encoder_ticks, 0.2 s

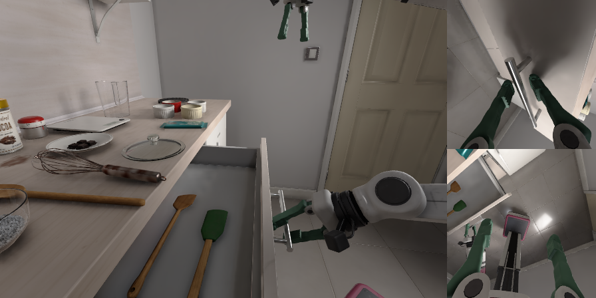R joints 106 1 17 -157 115 -153, 525 44 444, 0 0 -100, 0 -100 0, 100. L joints -41 0 107 -32 -23 -35, 242 375 32, 67 39 -63, 45 45 77, 30. Torso joints 803. Camera 30 686 356, 75 -55 -37, -59 -81 0
3251,2059,2243,264,3361,309,100,1578,2052,3271,1681,1791,1652,30,803

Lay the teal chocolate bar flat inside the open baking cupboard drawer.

3245,2058,2257,264,3368,313,100,1527,2071,3335,1838,1824,1520,50,803
